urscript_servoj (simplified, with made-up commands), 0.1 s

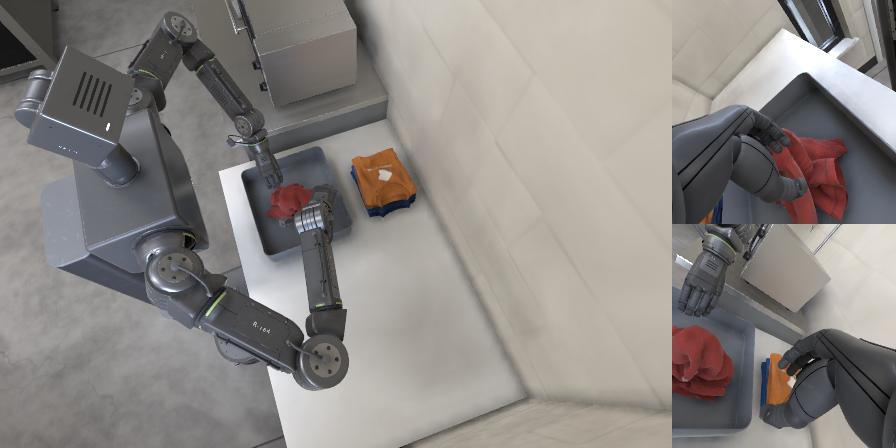R joints 64 54 -83 131 55 -47 21, 401 -52 298, 7 12 -99, 48 87 14, 44, tips 13 11 104, 18 67 105, 3 68 105, -10 68 102, -23 69 92. L joints 75 68 -124 123 85 -24 -47, 292 180 149, 0 0 -100, 0 100 0, 39, tips 13 -13 104, 17 -65 106, 3 -65 105, -10 -66 102, -23 -68 92. Torso joints 897. Base. Camera 309 -500 1208, 11 38 -92, 92 -38 -5
right: servoj([1.1253, 0.9372, -1.4465, 2.2875, 0.9527, -0.8135, 0.3733])
right: rq_move(117)
right: set_thumb([0.013, 0.011, 0.104])
right: set_index([0.018, 0.067, 0.105])
right: set_middle([0.003, 0.068, 0.105])
right: set_ring([-0.010, 0.068, 0.102])
right: set_little([-0.023, 0.069, 0.092])
left: servoj([1.3039, 1.1805, -2.1664, 2.1553, 1.4884, -0.4107, -0.8141])
left: rq_move(131)
left: set_thumb([0.013, -0.013, 0.104])
left: set_index([0.017, -0.065, 0.106])
left: set_middle([0.003, -0.065, 0.105])
left: set_ring([-0.010, -0.066, 0.102])
left: set_little([-0.023, -0.068, 0.092])
set_torso([0.897])
set_base([0.000, 0.000, 0.0000])

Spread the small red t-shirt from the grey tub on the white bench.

right: rq_move(115)
right: set_little([-0.023, 0.070, 0.092])
left: servoj([1.2723, 1.1597, -2.1780, 2.1454, 1.4558, -0.3959, -0.8234])
left: rq_move(130)
left: set_thumb([0.013, -0.014, 0.104])
left: set_index([0.018, -0.065, 0.106])
set_base([0.000, 0.000, 0.0001])
